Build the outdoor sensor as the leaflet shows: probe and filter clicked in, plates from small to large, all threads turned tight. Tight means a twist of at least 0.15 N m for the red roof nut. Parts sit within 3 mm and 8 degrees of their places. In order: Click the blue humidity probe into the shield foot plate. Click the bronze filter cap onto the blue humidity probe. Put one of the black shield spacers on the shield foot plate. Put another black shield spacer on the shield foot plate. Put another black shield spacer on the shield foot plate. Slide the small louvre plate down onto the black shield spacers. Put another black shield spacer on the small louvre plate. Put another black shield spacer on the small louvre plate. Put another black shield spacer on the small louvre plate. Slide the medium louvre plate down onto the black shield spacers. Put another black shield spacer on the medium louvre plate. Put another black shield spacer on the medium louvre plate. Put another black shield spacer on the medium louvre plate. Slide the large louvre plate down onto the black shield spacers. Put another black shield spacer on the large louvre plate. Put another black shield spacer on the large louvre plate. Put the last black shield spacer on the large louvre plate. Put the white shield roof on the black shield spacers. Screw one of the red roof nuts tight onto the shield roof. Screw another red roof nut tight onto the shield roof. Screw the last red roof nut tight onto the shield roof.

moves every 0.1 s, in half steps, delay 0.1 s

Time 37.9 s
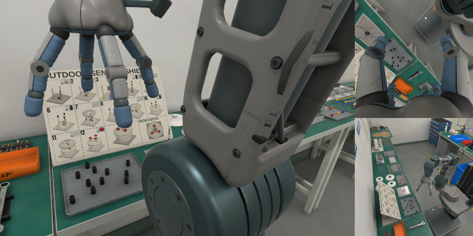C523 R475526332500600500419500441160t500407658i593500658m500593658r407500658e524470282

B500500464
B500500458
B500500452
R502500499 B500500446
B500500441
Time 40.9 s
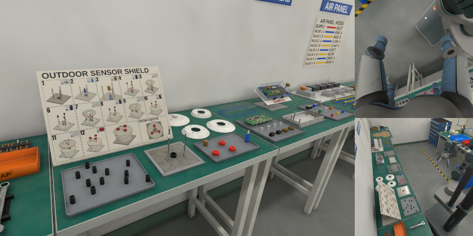C523 R589526289500600500429500570160t500407658i593500658m500593658r407500658e548470232

hold
B505500500
B514500501
R501500504 B524500501
B532500501
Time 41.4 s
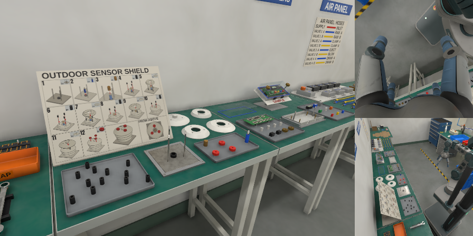C523 R592526291500600500430500571160t500407658i593500658m500593658r407500658e549470233

B540500500
B547500500
B553500500
B559500500
B563500500
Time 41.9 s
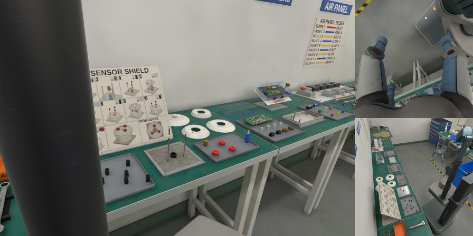C523 R610526309500600500430500571160t500407658i593500658m500593658r407500658e566470250

B566500500
B567500501
B567500501
B566500500
B565500500
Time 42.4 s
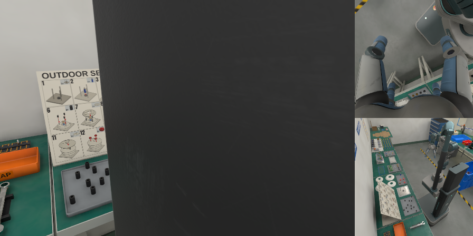C523 R637526335500600500429500571160t500407658i593500658m500593658r407500658e592470276

B561500500
B556500500
B550500500
B544500500
B536500500
